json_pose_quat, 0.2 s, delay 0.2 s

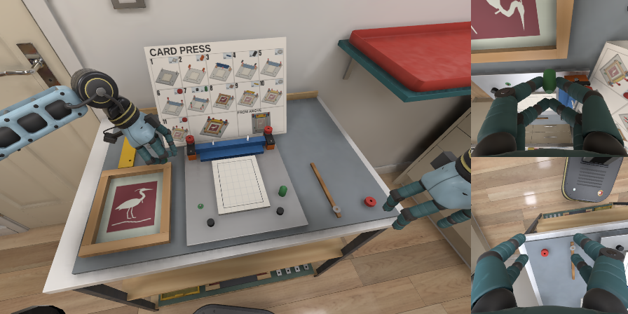R 336 -324 153, 0 0 -100, -13 99 0, 70, tips 19 -43 131, 19 43 131, -19 43 131, -19 -43 131. L 479 220 109, 8 -39 -92, 98 19 1, 13, tips 18 14 130, 19 -15 130, -19 -5 127, -19 5 127. Base. Head 5 50. Camera 129 7 534, 64 6 -77, 9 -100 0
{"right": {"position": [0.336, -0.324, 0.153], "rotation": [0.002, 0.064, -0.998, -0.002], "gripper": 0.070, "thumb": [0.019, -0.043, 0.131], "index": [0.019, 0.043, 0.131], "middle": [-0.019, 0.043, 0.131], "ring": [-0.019, -0.043, 0.131]}, "left": {"position": [0.479, 0.220, 0.109], "rotation": [0.158, 0.622, 0.757, -0.126], "gripper": 0.013, "thumb": [0.018, 0.014, 0.130], "index": [0.019, -0.015, 0.130], "middle": [-0.019, -0.005, 0.127], "ring": [-0.019, 0.005, 0.127]}, "base": [0.000, 0.000, 0.000], "head": [0.090, 0.872]}

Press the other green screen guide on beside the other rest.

{"right": {"rotation": [0.002, 0.064, -0.998, -0.003]}, "left": {"position": [0.400, 0.133, 0.105], "rotation": [0.144, 0.736, 0.639, -0.169], "gripper": 0.000, "thumb": [0.018, -0.004, 0.121], "index": [0.019, 0.015, 0.114], "middle": [-0.019, 0.014, 0.116], "ring": [-0.019, -0.014, 0.116]}}
